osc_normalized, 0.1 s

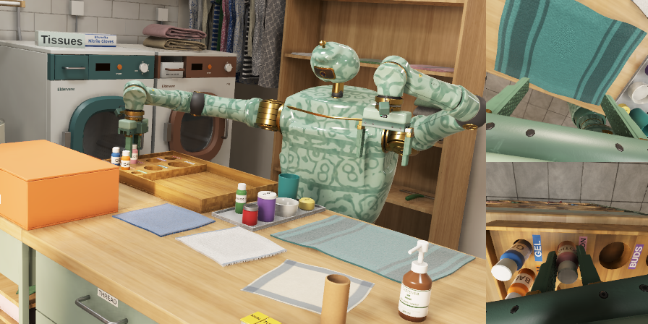R 394 -623 63, 1 1 -100, -100 -5 -1, 29. L 516 297 234, 1 1 -100, -4 -100 -1, 110. Base. Camera 2022 754 545, -85 -48 -22, -51 86 8

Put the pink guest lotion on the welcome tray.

[0.000, 0.000, 0.000, 0.000, 0.000, 0.000, 0.51, 0.000, 0.000, 0.000, 0.000, 0.000, 0.000, -1.00, 0.000, 0.000, 0.000]
